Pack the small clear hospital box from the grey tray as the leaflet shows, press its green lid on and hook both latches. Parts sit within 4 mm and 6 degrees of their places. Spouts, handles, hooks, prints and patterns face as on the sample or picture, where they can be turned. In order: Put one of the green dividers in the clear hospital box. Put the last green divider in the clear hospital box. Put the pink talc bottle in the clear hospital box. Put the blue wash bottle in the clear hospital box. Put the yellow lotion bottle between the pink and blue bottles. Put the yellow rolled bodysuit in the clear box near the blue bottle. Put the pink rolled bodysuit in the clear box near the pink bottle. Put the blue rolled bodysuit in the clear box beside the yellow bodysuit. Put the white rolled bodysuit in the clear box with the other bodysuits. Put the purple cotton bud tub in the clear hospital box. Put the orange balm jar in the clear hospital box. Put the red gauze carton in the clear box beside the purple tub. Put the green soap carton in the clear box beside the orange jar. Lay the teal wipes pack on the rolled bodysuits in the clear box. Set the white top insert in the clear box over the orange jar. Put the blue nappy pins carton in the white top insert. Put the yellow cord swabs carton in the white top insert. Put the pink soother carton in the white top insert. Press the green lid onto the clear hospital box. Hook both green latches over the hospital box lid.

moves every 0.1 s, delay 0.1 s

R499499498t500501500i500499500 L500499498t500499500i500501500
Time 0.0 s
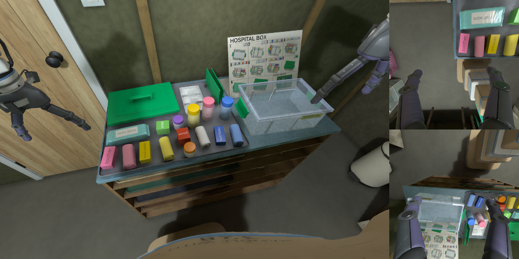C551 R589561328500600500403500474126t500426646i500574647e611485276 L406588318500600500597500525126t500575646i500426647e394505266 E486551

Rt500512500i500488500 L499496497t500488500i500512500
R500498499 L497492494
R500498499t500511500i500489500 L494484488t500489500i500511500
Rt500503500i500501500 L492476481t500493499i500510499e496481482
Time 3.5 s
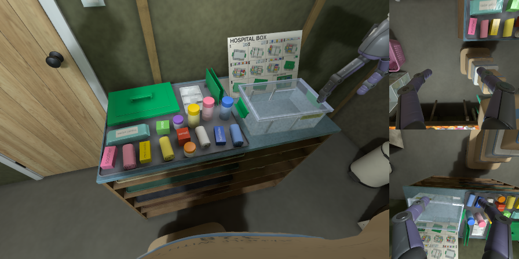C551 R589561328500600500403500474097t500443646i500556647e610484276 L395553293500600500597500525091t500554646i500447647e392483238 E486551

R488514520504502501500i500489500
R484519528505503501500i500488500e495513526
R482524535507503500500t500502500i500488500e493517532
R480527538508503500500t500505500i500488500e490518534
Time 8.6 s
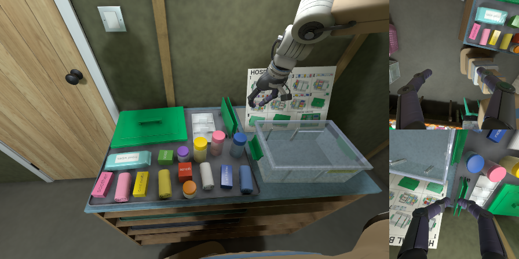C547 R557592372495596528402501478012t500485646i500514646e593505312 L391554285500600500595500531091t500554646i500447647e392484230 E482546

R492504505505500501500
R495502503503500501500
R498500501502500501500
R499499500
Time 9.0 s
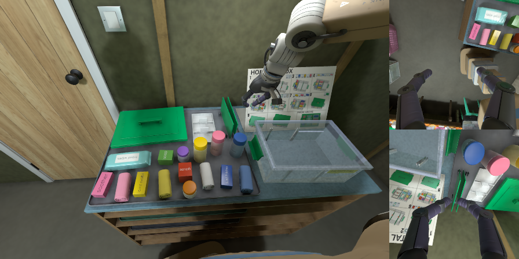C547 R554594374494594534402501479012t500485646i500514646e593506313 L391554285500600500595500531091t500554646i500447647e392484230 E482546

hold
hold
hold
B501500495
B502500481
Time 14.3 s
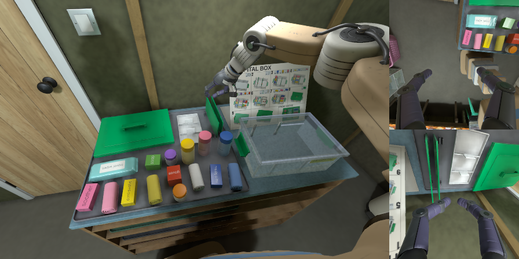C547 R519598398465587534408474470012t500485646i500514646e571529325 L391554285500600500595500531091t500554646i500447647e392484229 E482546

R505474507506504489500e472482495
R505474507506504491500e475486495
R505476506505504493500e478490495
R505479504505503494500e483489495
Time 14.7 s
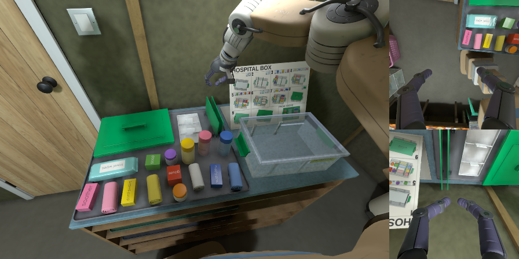C547 R521586403483588544403493476012t500485646i500514646e559519323 L391554285500600500595500531091t500554646i500447647e392484229 E482546

R504485502504502496500
R503489501503502497500
hold
R501498498
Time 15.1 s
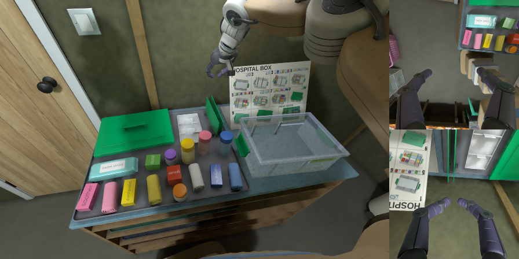C547 R523580405489587549402500479012t500485646i500514646e557516321 L391554285500600500595500531091t500554646i500447647e392484230 E482546

hold
hold
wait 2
R503500497
hold
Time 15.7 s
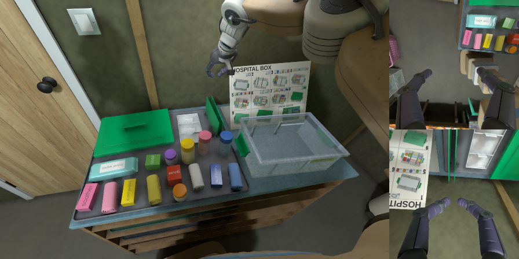C547 R523580405490587549402500479012t500485646i500514646e557516321 L391554285500600500595500531091t500554646i500447647e392484229 E482546

hold
R502501498500496498500
R502503498501490495500
R502507498502482490500e500507502
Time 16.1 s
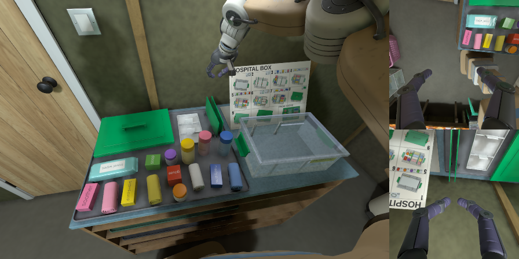C547 R523581405489587549403503474012t500485646i500514646e557516321 L391554285500600500595500531091t500554646i500447647e392484229 E482546

R504510498503475486500e501509503
R504513498504469482500e501510503
R504515498504466480500e501509502
R504515498504464480500e501510503
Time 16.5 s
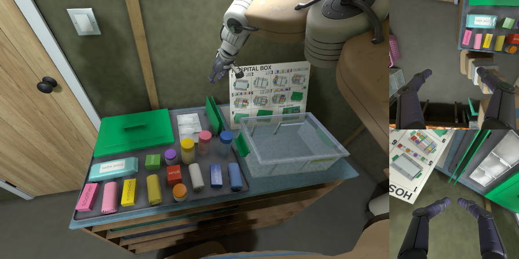C547 R524586404490587549425525439012t500485646i500514646e559518322 L391554285500600500595500531091t500554646i500447647e392484229 E482546

R504515499505464480500e501512504
R504515498505464479500e500511503
R504515498504464479500e498509502
R504514499504464479500e499511502
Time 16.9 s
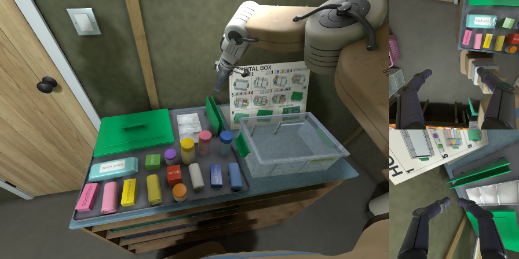C547 R525594405490587549486547413012t500485646i500514646e561522324 L391554285500600500595500531091t500554646i500447647e392484229 E482546

R504515499504463479500e500512502
R505516499504463479500e499511502
R504515498504463479500e499511502
R504515498504463480500e500511502
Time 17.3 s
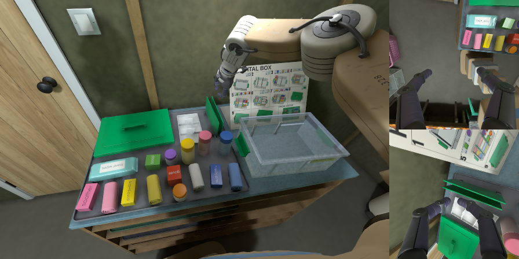C547 R527601405491587549541548422012t500485646i500514646e562525324 L391554285500600500595500531091t500554646i500447647e392484229 E482546

R504515499504463480500e498513502
R504515499504464479500e498514502
R503514499505464479500e499511501
R504514498504466481500e497511501
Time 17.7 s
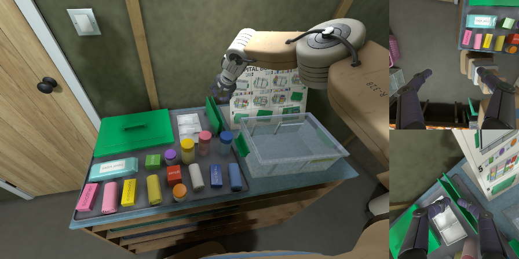C547 R528609405491587549591528468012t500485646i500514646e563531325 L391554285500600500595500531091t500554646i500447647e392484229 E482546

R504513498503467482500e497513501
R503509499503473485500e498510502
R503508498503480488500e498509501
R502505498502487492500
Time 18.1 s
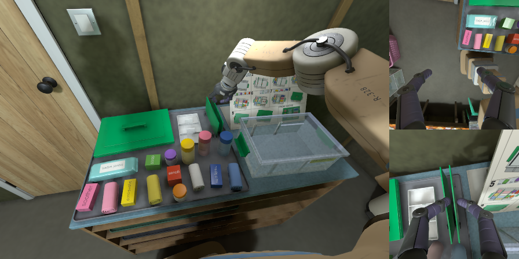C547 R529614405491587549600508505012t500485646i500514646e563534326 L391554285500600500595500531091t500554646i500447647e392484229 E482546

R502502498501491495500
R501500499500495497500
R501500499500497499500
R501499498
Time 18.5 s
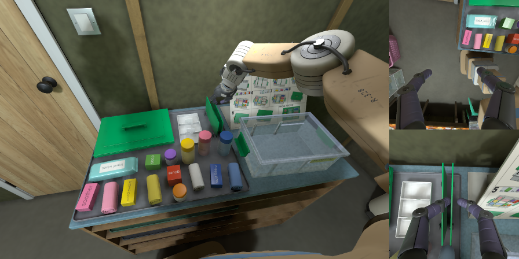C547 R529615405491587549598500518012t500485646i500514646e563535326 L391554285500600500595500531091t500554646i500447647e392484229 E482546

hold
hold
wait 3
R501498499
hold
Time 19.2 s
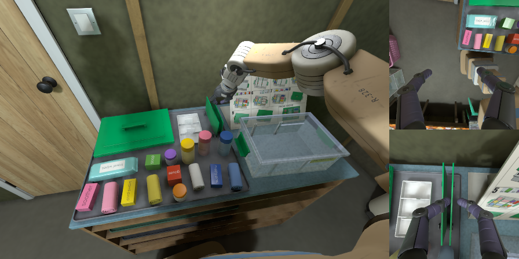C547 R530615405491587549598501518012t500485646i500514646e563534326 L391554285500600500595500531091t500554646i500447647e392484229 E482546

hold
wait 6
R499503498
R498508497501500499500
R499513497
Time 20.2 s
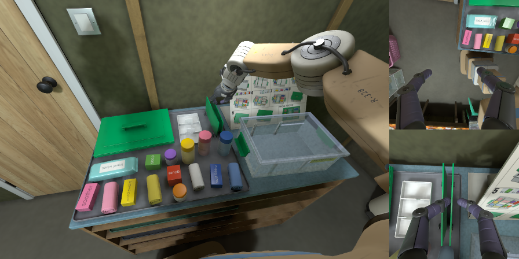C547 R529616406491587549598501518012t500485646i500514646e562535326 L391554285500600500595500531091t500554646i500447647e392484229 E482546

R500516498
R500514498
R500509498
R501504498
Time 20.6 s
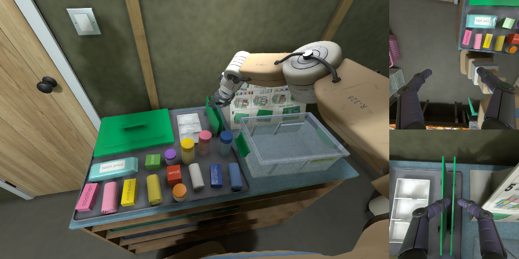C547 R529622405491587549598499518012t500485646i500514646e561539326 L391554285500600500595500531091t500554646i500447647e392484229 E482546

R501501498t500501500
R500500498t500506498i500492498
Rt500503500i500497501
R499499498t500508497i500490496
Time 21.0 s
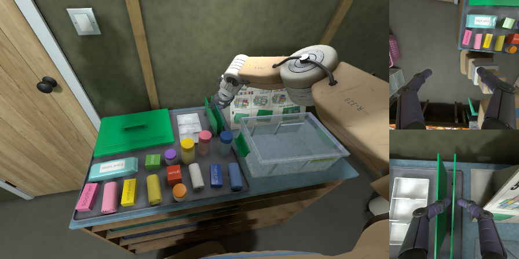C547 R528624405491587549598499518010t500487646i500513646e560541326 L391554285500600500595500531091t500554646i500447647e392484229 E482546

Rt500503501i500498501
Rt500503501i500497501
Rt500503499i500494498
R501498498t500512493i500479489
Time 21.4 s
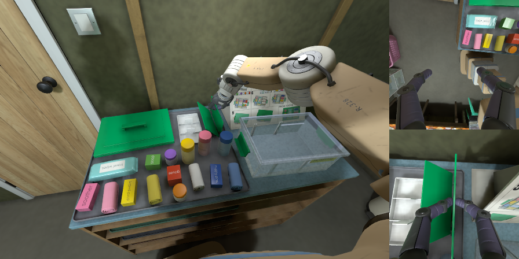C547 R528624405491587549598499518001t500491646i500509647e559541326 L391554285500600500595500531091t500554646i500447647e392484229 E482546

Rt500521486i500468478
Rt500522486i500468478
Rt500522487i500468479
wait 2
R501493498t500521488
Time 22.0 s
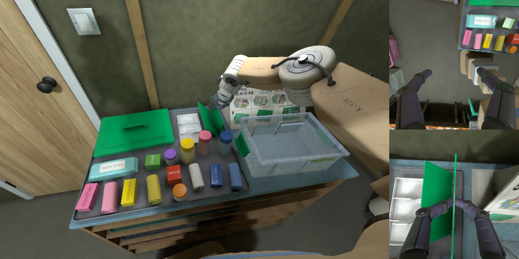C547 R528624405491587549598499518000t500493644i500507645e559541326 L391554285500600500595500531091t500554646i500447647e392484229 E482546

R501486498
R501475497
R501464497
R501457498
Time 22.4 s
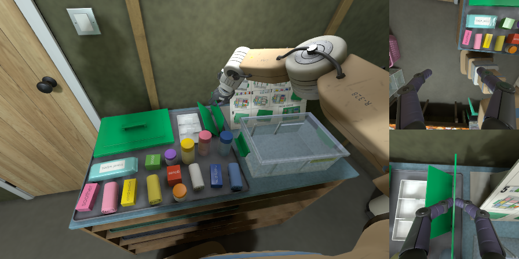C547 R528614405491586550598499518000t500493644i500507645e562534326 L391554285500600500595500531091t500554646i500447647e392484229 E482546

R500453498
R501451498
R502450496
R507454491500501500500
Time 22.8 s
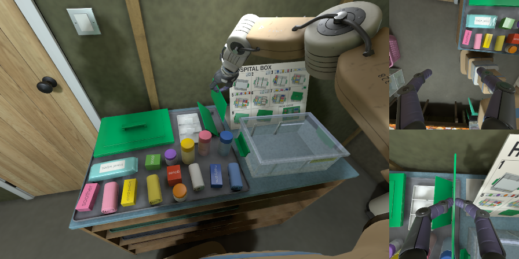C547 R528594405491586550598500518000t500493644i500507645e563522324 L391554285500600500595500531091t500554646i500447647e392484229 E482546

R513458485
R521468476
R529478468499501500500
R537490460499502500500
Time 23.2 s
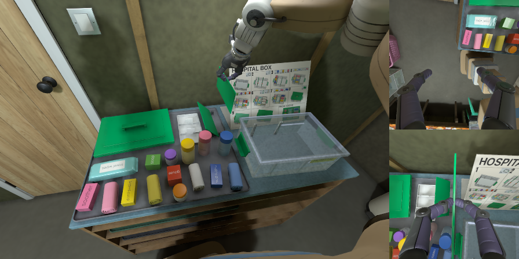C547 R536579395492586550599500517000t500493644i500507645e578510319 L391554285500600500595500531091t500554646i500447647e392484229 E482546

R541498455
R544502452499502500500
R543503453499502500500
R543503452
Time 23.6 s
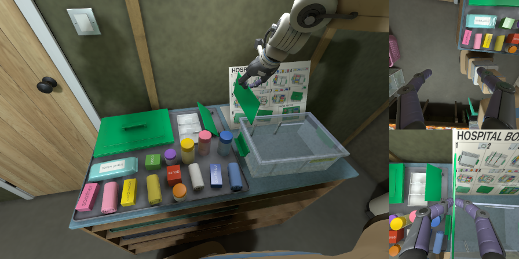C547 R552579379493586550599500514000t500493644i500507645e596509313 L391554285500600500595500531091t500554646i500447647e392484230 E482546

R541503453499502500500
R536507458
R530511465
R521516475499501499500
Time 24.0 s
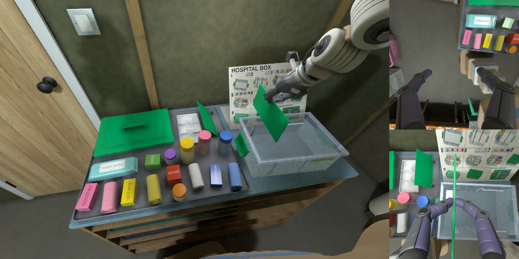C547 R570583359493586551599500513000t500493644i500507645e621518299 L391554285500600500595500531091t500554646i500447647e392484230 E482546

R512519485
R505516493
R501511497
R500506498
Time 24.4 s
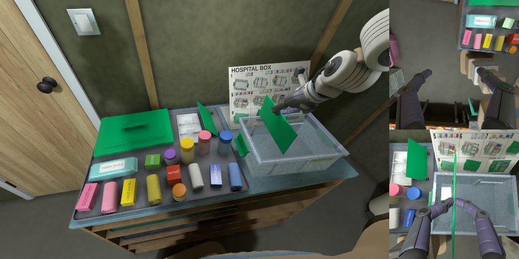C547 R573590355494586550599500512000t500493644i500507645e624523297 L391554285500600500595500531091t500554646i500447647e392484230 E482546

R500502498
hold
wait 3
R499498499
R498498499
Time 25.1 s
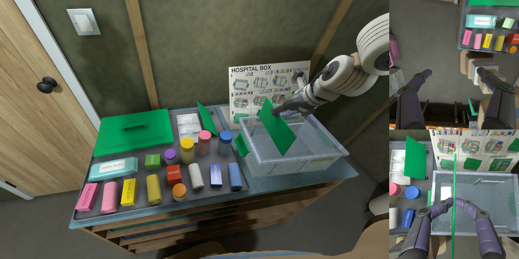C547 R574591355494586550599500512000t500493644i500507645e624523297 L391554285500600500595500531091t500554646i500447647e392484230 E482546

R498498499
hold
hold
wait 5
R499503499500500499500
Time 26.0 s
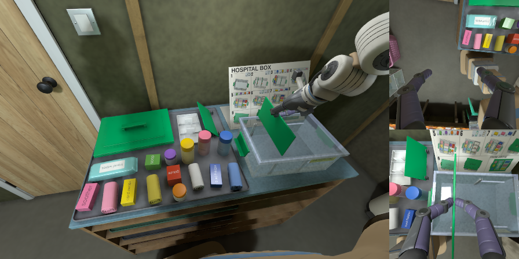C547 R573591355494586550599500512000t500493644i500507645e624523297 L391554285500600500595500531091t500554646i500447647e392484230 E482546

R498509500
R499514500500501499500
R500516499
R500515499
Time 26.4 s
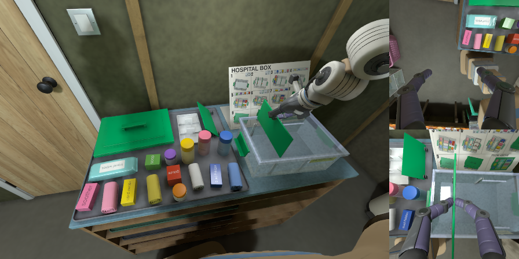C547 R573595356496587550599498511000t500493644i500507645e622524299 L391554285500600500595500531091t500554646i500447647e392484230 E482546

R500512498
R500507498
R499502499
R499499499
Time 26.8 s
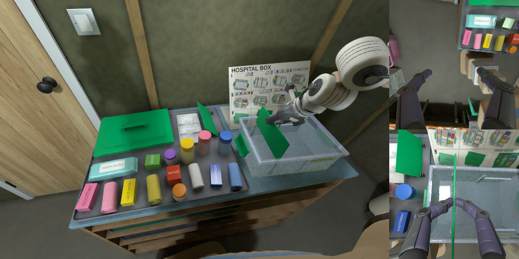C547 R573601356496587550599498511000t500493644i500507645e622526300 L391554285500600500595500531091t500554646i500447647e392484230 E482546

hold
hold
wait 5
R500501499501499500500
R500504499
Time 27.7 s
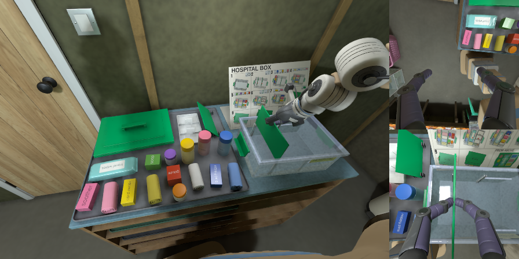C547 R573601356496586550599498511000t500493644i500507645e622526300 L391554285500600500595500531091t500554646i500447647e392484230 E482546

R500506498
R500507498
R500513499
R500520499
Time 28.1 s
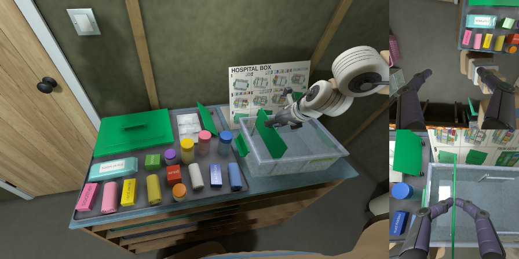C547 R573605356495586551599498512000t500493644i500507645e623528300 L391554285500600500595500531091t500554646i500447647e392484230 E482546

R500526498e498515506
R500528498e499519506
R500524499e499515505
R500519499
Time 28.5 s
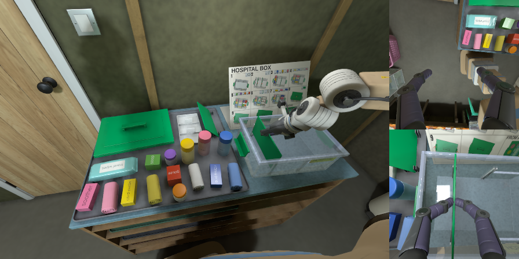C547 R573619356496586550599498512000t500493644i500507645e622535302 L391554285500600500595500531091t500554646i500447647e392484230 E482546

R500514498
R500510498
R499505499
R499502499
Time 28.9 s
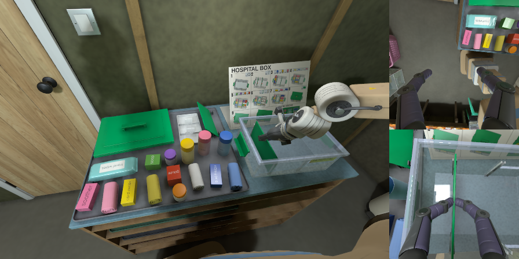C547 R573624356496586550599498512000t500493644i500507645e622537303 L391554285500600500595500531091t500554646i500447647e392484230 E482546

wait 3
Rt500511495i500482491
Rt500501500i500499500
Rt500498500i500502500
Rt500496500i500504500
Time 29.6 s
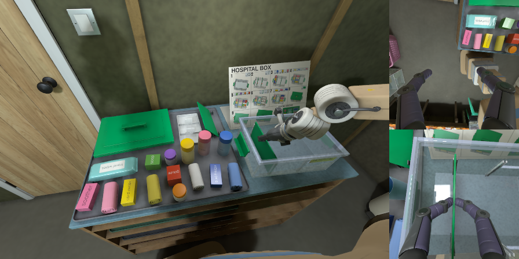C547 R573624356495586550599498512001t500491645i500509646e622538303 L391554285500600500595500531091t500554646i500447647e392484230 E482546

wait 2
Rt500498500i500502500
Rt500498501i500503501
Rt500497501i500503501
Ri500503501
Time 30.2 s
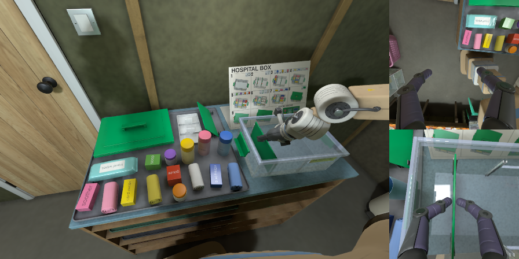C547 R573624356495586550599498512010t500486646i500513646e622538302 L391554285500600500595500531091t500554646i500447647e392484230 E482546

hold
hold
R500493499
R500486499
R500478499
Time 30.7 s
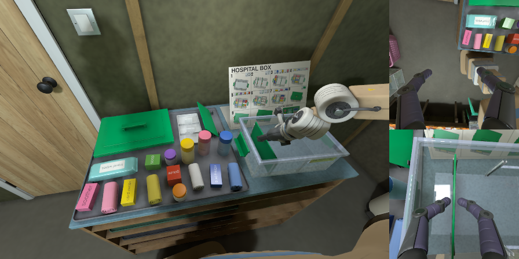C547 R573623356495586550599498512013t500485646i500514646e622537302 L391554285500600500595500531091t500554646i500447647e392484230 E482546

R499472499500501500500
R496473502500505502500
R493477506500511506500t500497500i500502500
R487483511500519512500
